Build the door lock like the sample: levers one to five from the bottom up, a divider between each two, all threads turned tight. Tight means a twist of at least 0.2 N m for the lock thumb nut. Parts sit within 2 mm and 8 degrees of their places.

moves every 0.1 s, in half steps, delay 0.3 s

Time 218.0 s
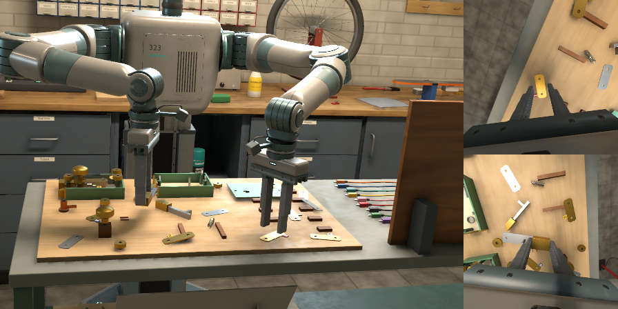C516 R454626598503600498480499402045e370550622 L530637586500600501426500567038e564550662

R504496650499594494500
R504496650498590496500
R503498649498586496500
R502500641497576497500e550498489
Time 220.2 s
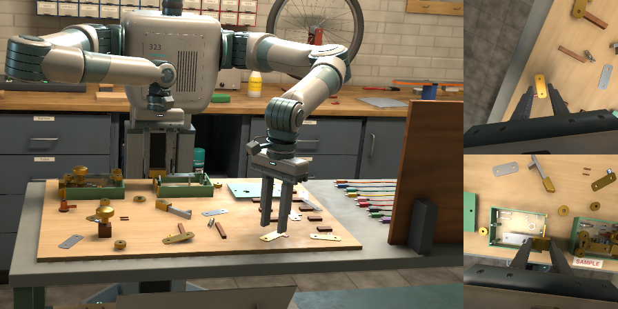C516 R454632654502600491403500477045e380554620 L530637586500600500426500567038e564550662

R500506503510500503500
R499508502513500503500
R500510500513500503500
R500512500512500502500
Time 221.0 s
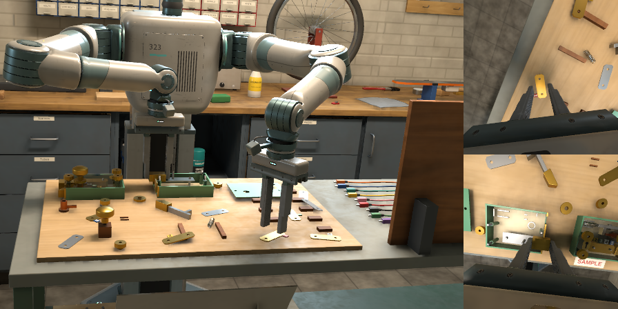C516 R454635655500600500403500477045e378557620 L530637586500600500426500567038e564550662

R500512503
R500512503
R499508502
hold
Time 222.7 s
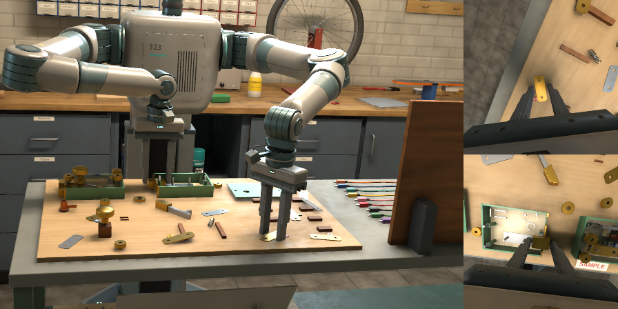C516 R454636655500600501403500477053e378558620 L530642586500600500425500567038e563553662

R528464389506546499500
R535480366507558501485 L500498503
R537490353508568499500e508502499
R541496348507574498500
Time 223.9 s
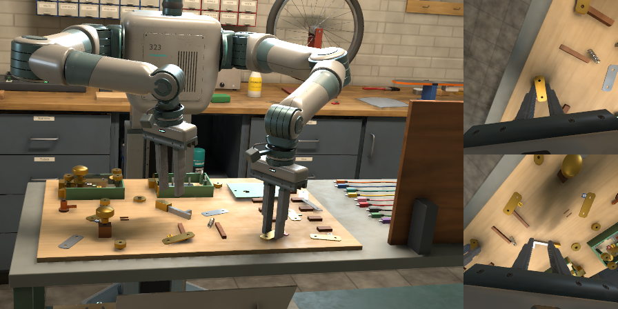C516 R471625596509599510426499567038e385554620 L529639586500600500426500567025e564551662

R525540412498540496500 L413454613500524500500
R518546440498530496500 L405470624502528501500e517464517
R509544466498518499500 L399484627502530501500
R505534484 L397492630502532501500
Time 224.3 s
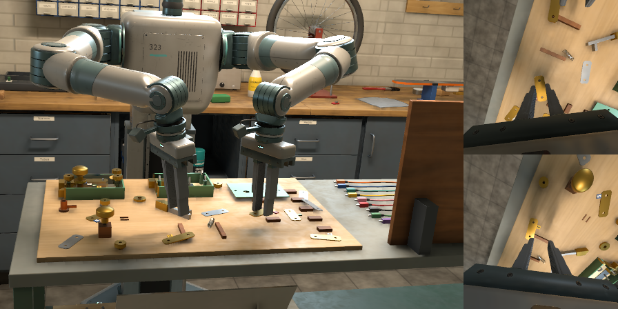C516 R476629576514599509450500586038e397557619 L520629598501600499433501574025e569543666

R501522496497504500500 L397498630503532500500
L397498630503532500500
L398500628503532500500e468488482
L398500628502532501500e461488478
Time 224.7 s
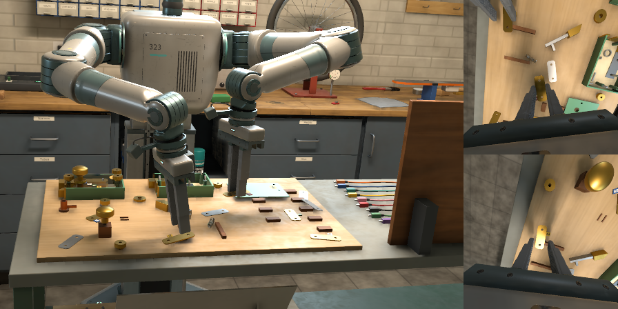C516 R478635571515599508457500590038e400561619 L504627618501600499446501584025e570538668

L399500627502530501500e452488474
L402500624502528501500e443496469
L409502615502524501500e438498468
L420506602502520501500e436502468
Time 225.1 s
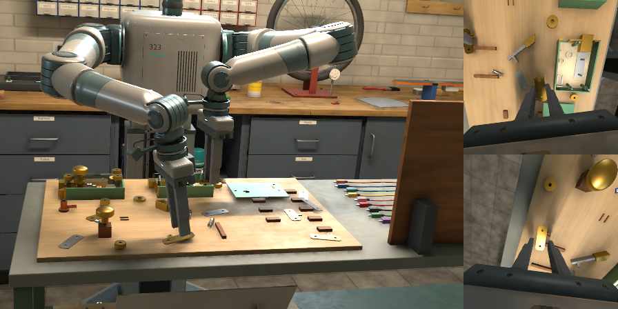C516 R478636571515599507457501590038e400561619 L488627637501600499462501592025e564535665

L436516582502516501500
L454524560
L473528537502506501500
L486524520
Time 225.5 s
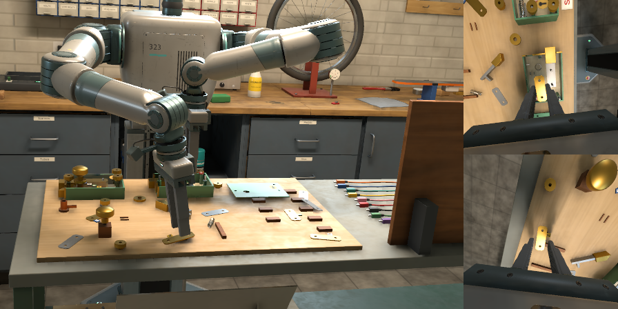C516 R478635571515599507457501590038e400561619 L474628654500600499473501596025e554534660

L497514507
L499506504
hold
hold
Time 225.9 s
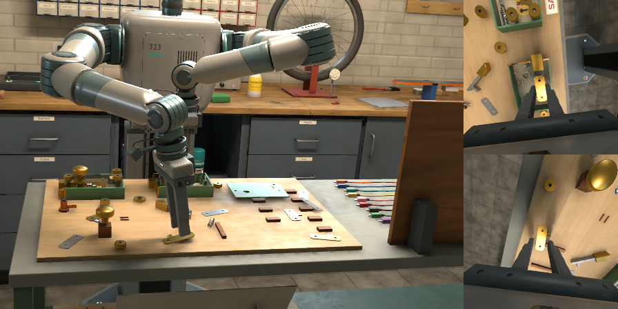C516 R478636571516599507457501590038e400561619 L471632658500600500476500597025e551537657

hold
L499500502
L499502502
L499506502
L497510503
L499512502
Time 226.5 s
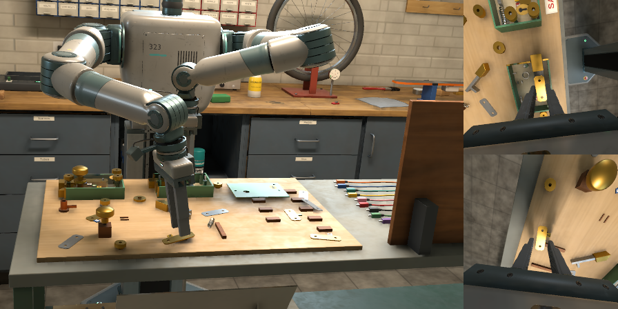C516 R478635571516599507457501590038e400561619 L471632658500600500476500597025e551538657

L499512502
L500512503
L500512503
L500514503
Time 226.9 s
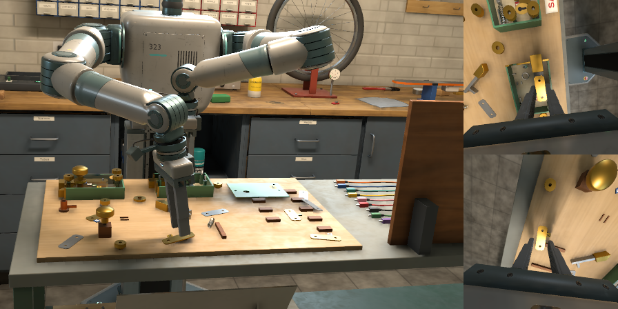C516 R478635571516599507457501590038e400561619 L470634659500600500476500597025e550539657

L500514503
L499514502
L499512502
L499512502
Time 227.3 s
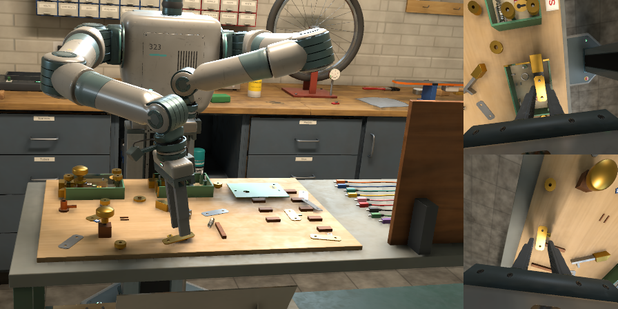C516 R478635571516599507457501590038e400561619 L471636658500600500476500597025e550541656

L500512503
L500512503
hold
hold
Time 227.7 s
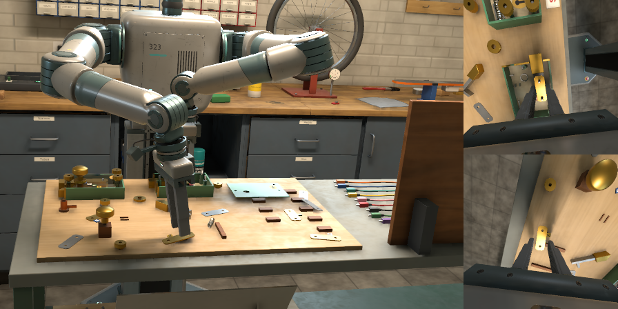C516 R478635571516599507457501590038e400561619 L470639658500600500476500597025e550543656

hold
L499500502500500500510
L499500502500500500505
hold
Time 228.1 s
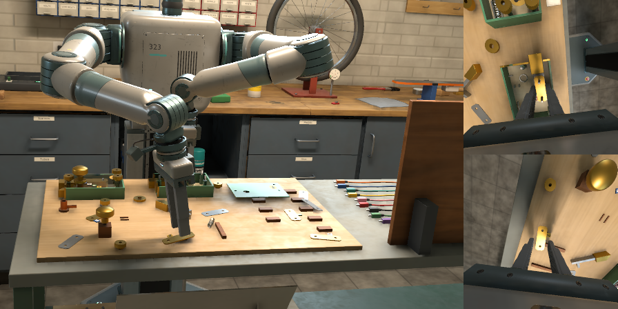C516 R478635571516599507457501590038e400561619 L471640659500600500476500597025e550544656

L499500504
hold
hold
L502496501
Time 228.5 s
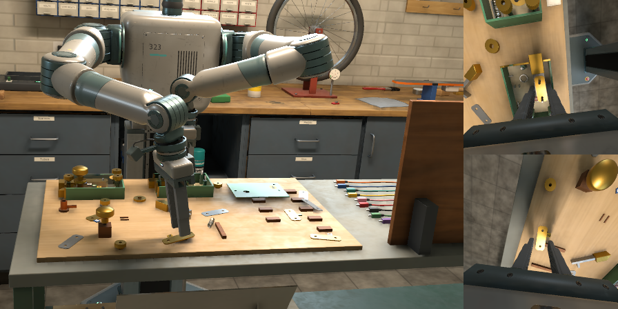C516 R478636571516599507457501590038e400561619 L470640658500600500476500597030e550544656

L502484501
L502468501500502500500
L506444502500506500500e514458511
L517426501500516500500e525444520
L551426500500532500500
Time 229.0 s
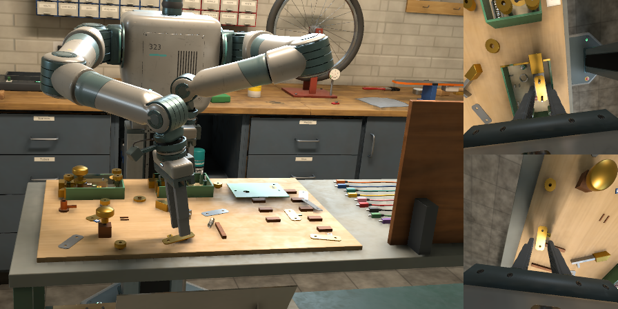C516 R478636571516599507457501590038e400561619 L471638658500600500476500597030e550543656

L591438499500552500500
L628458498500570500500
L649476497500586500508e639496590
L655488497500596500500e638504600
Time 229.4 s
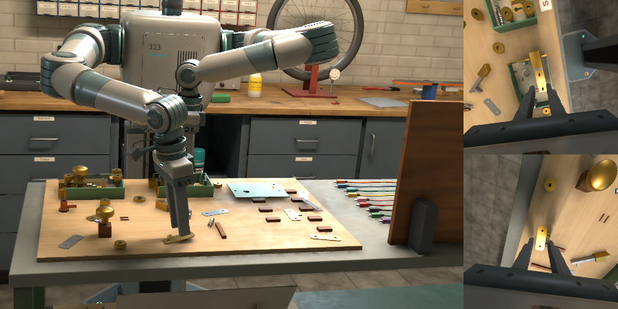C516 R477635571516599507457501590038e400561619 L477628658500600500490500600030e557534661

L653494498500602497500e632510604
L649498497500604497500e619516607
L648500499500604497500e608518611
L647500496501604498500e598518614
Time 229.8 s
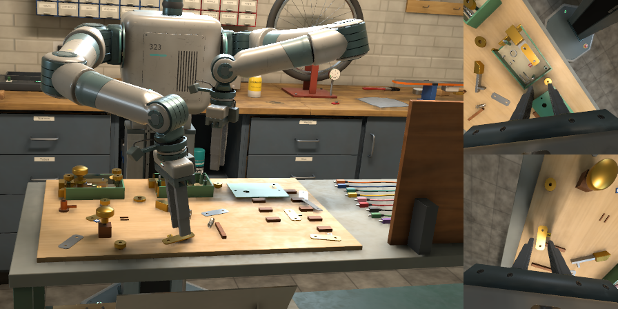C516 R478635571515599507457501590038e400561619 L501625657499600500539500592038e580534677

L649500497501604498500
L652504497500602497500
L651510499498598499500
L639522497498588499500e557530601
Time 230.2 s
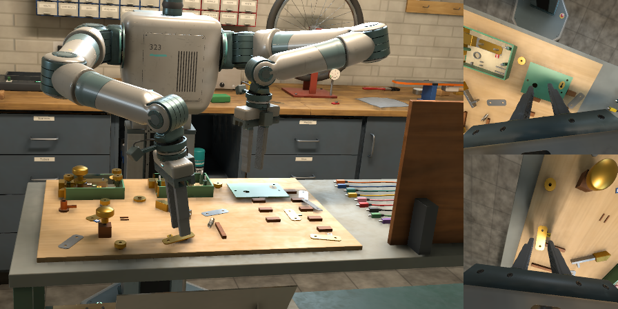C516 R478635571515599507457501590038e400561619 L525625657499600500583500556038e597537695

L621532498500574497500
L589544498500558497500
L560550500500542497500
L531546500500528497500
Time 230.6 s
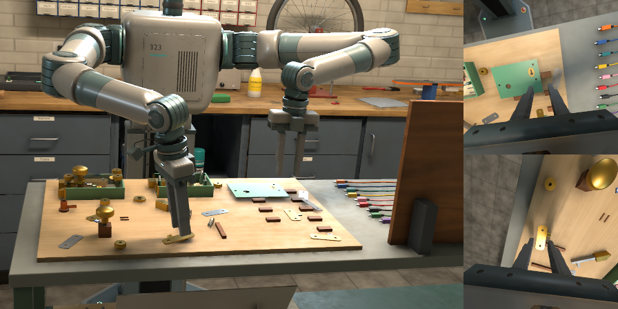C516 R478635571515599507457501590038e400561619 L548628656499600500600501510038e608542713

L512534502
L502518501
L499508502
hold
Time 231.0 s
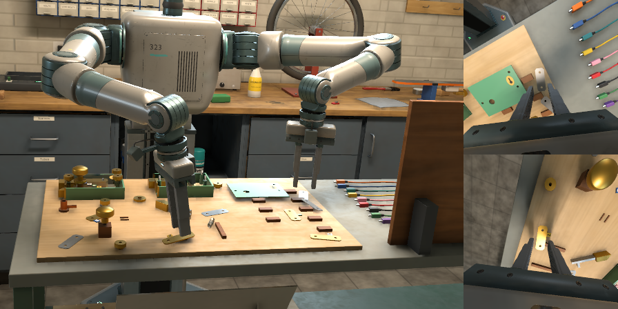C516 R478636571515599507457501590038e400561619 L556635656500600500600500490038e610546717

hold
hold
hold
hold
L496496502
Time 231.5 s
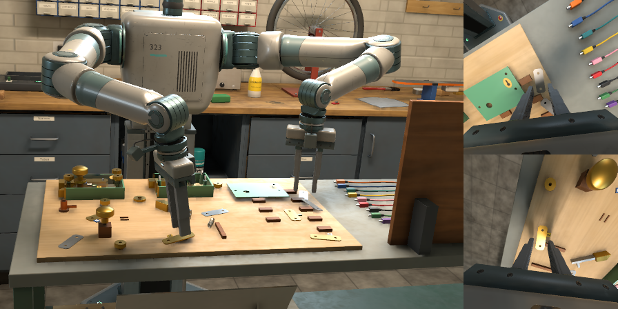C516 R478635571515599507457501590038e400561619 L556637656500600500599500490038e610546717

L494496501
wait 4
L497504500
L497512500
L497522500
L497526500
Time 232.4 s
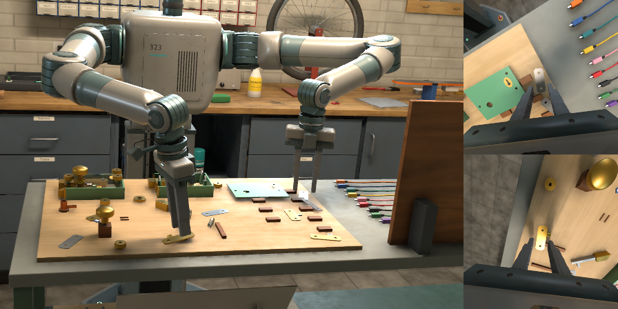C516 R478635571515599507457501590038e400561619 L555637656500600500599500490038e610546717

L496524502
L497518503
L499508502
hold
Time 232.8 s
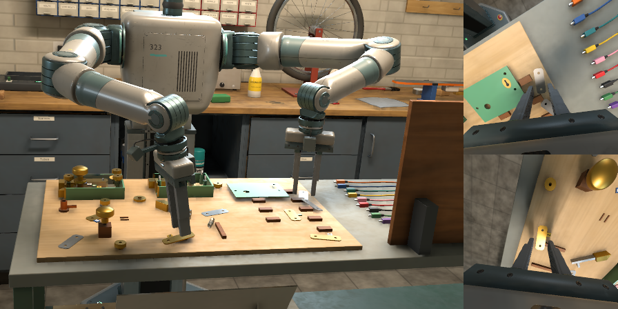C516 R478635571515599507457501590038e400561619 L555641655500600500599500490038e610548716

L499500502500500500500
L499500502500500500477
hold
hold
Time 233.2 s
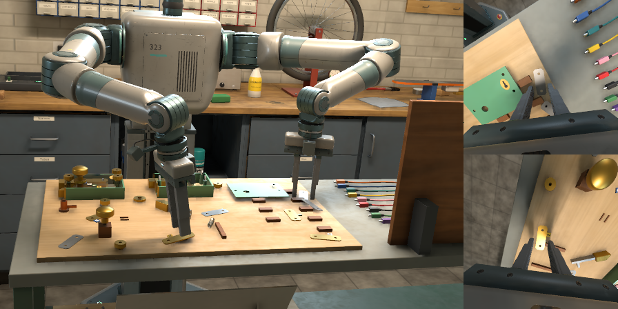C516 R478635571515599507457501590038e400561619 L555642656500600500599500490038e610549716

hold
L499498502
L499488502500498500500
L493472502500494500500
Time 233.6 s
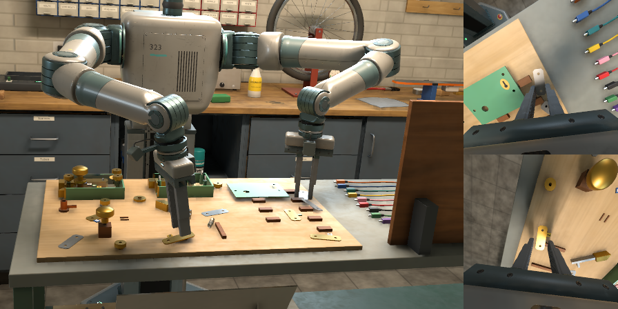C516 R478635571515599507457501590038e400561619 L555642655500600500599500490025e610549716

L475444503500480500500e493474489
L448426504500462500500e484462472
L410426506500438500500e470454445
L379438510500420500500
L360458510500408500500
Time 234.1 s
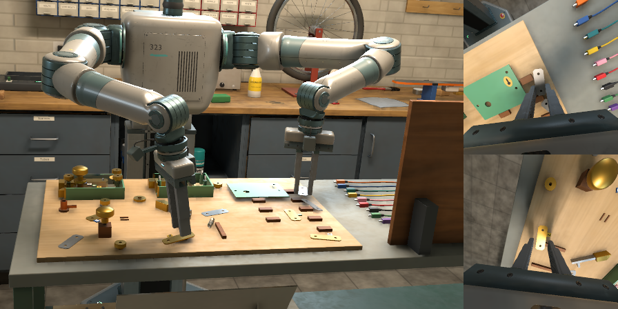C516 R478635571515599507457501590038e400561619 L553635655500600500600500499025e609546715

L354472508500402500500
L355486511502398501500e423478386
L355494511500396503500e413482385
L355496511500394503500e406484387
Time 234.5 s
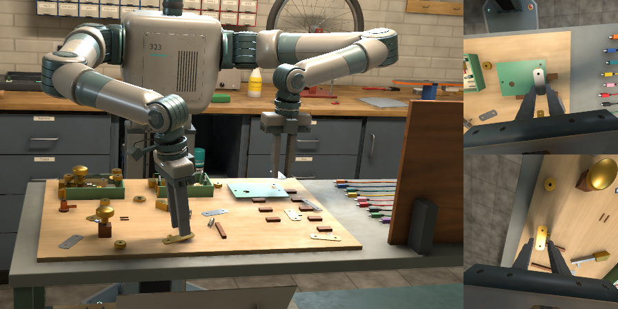C516 R478636571515599507457501590038e400561619 L530627656501600500587499550025e602540701

L355498511499392502500e399490390
L350498510499392502500e388490391
L347498510499394502500
L350500510499404502500
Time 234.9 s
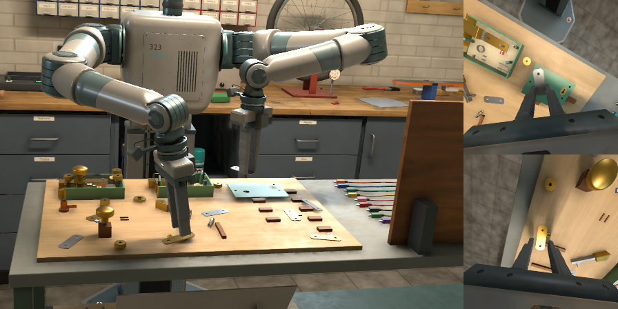C516 R478635571515599507457501590038e400561619 L510627658501600500551499586025e587536682

L360504510500416503500
L384512509500434503500
L410522509500450503500e414516451
L444526506499468502500e446516469
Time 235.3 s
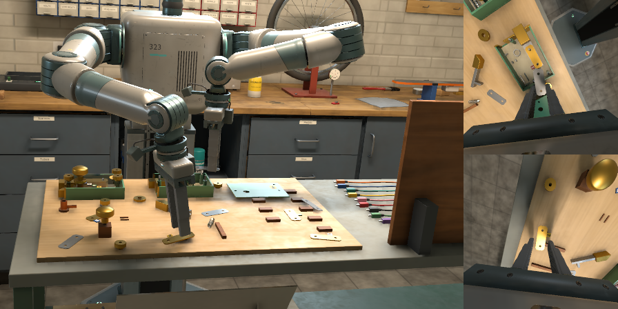C516 R478636571515599507457501590038e400561619 L486627658501600500500500600025e566535666

L471526504
L489520504
L497510503500498500500
hold
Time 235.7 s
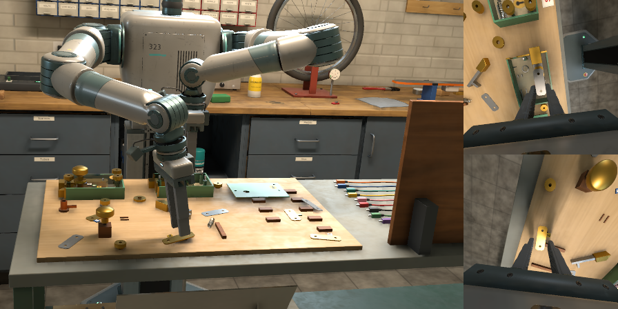C516 R478636571516599507457501590038e400561619 L474631659500600500477500597025e555537659

hold
hold
hold
hold
L502500501
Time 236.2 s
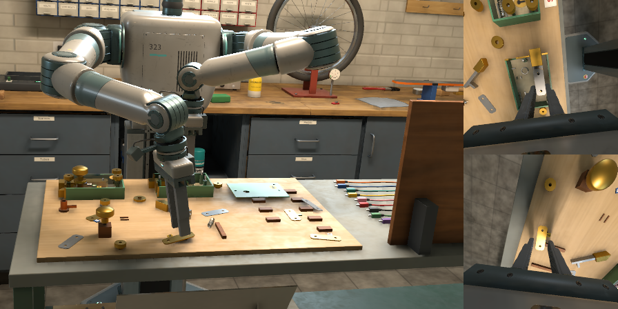C516 R478635571516599507457501590038e400561619 L474632659500600500476500597025e554539659

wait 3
L500498503
L502502504
L505506504499498502500
L505510504
L503510503
L500510503
L500510503
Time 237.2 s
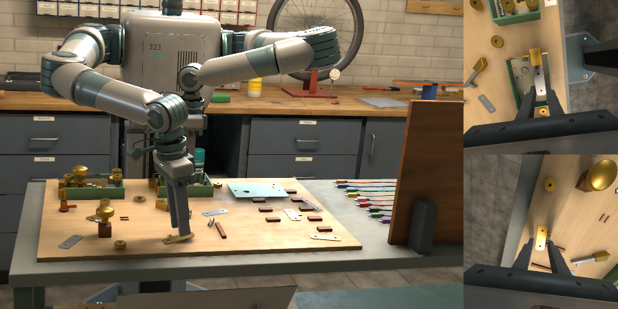C516 R478635571516599507457501590038e400561619 L475633659500600500476500597025e555539659

L499512502
L499512502
L500512503
L500512503
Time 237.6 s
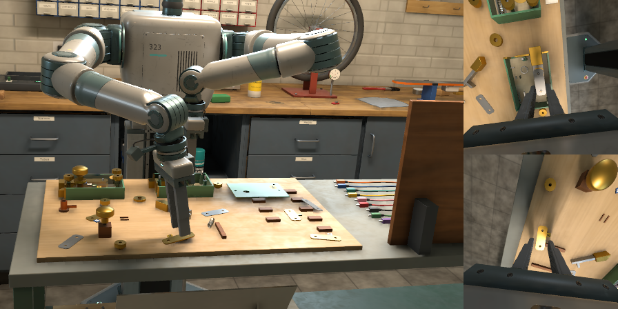C516 R478635571516599507457501590038e400561619 L475635659499600500476500597025e555541659

L500512503
L500512503
L499510502
L499510502
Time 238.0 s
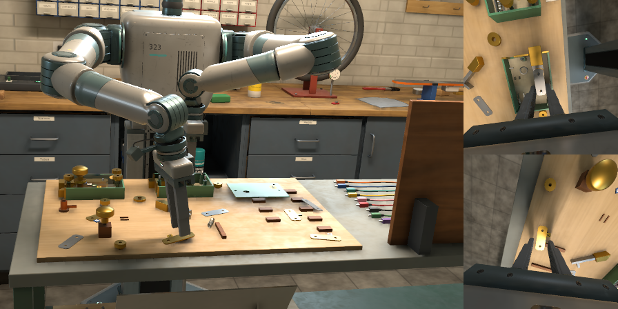C516 R478635571516599507457501590038e400561619 L475637660499600500476500597025e555543658

hold
hold
hold
R499504502 L500500503500500500510
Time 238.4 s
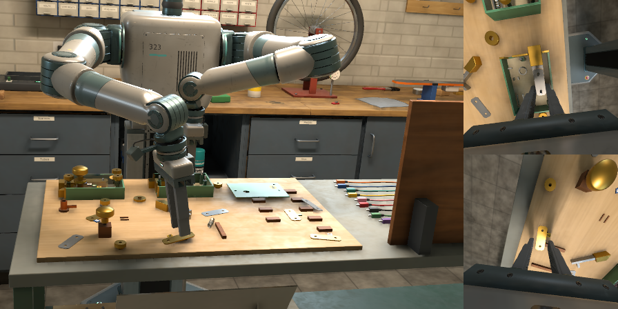C516 R478635571516599507457501590038e400561619 L475639659499600500476500597025e555544658

R499510502501500498500 L500500503500500500506
R500518503 L500500503
R502522504 L500498503
R502520504 L500486503
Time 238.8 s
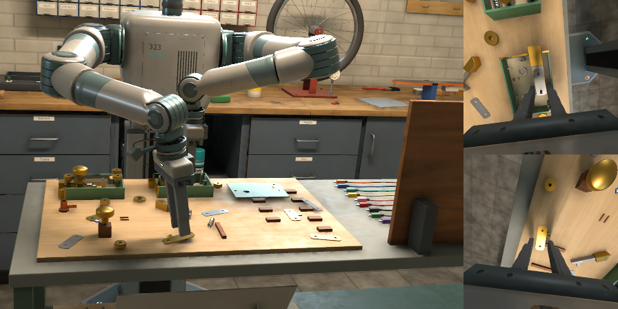C516 R478636571516599507457501590038e400562619 L475639659499600500475500597033e555544658

R502516504 L502470501
L507446501500494500500
L520428498503484500500
L553428492504466498500e559452538
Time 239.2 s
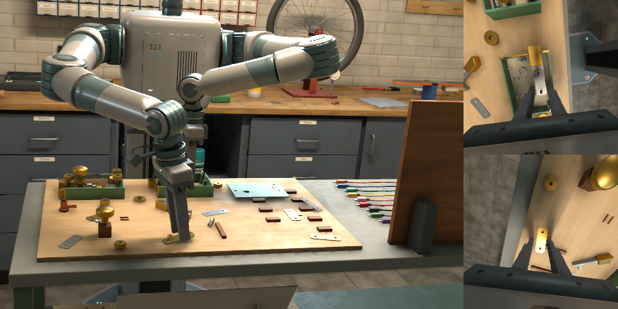C516 R478639571516598507457500590038e401564620 L475639659500600500476500597031e555543658

R499500504500500500477 L591440484506448499507e593458560
R500498503 L625462476507428501500e621476580
R502498501 L645478474509414502500e632494594
L649490472512404504500e627508601
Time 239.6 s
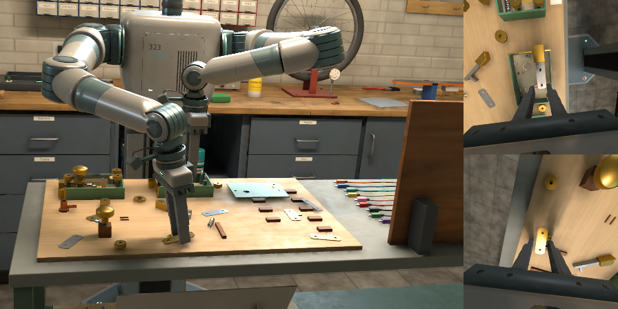C516 R478640571516598507457500590037e401564620 L479628658500600501465499594033e563536663

L648494471512400504500
L642496471512398504500
L639498471509398505500
R497492503 L639498471508398506500
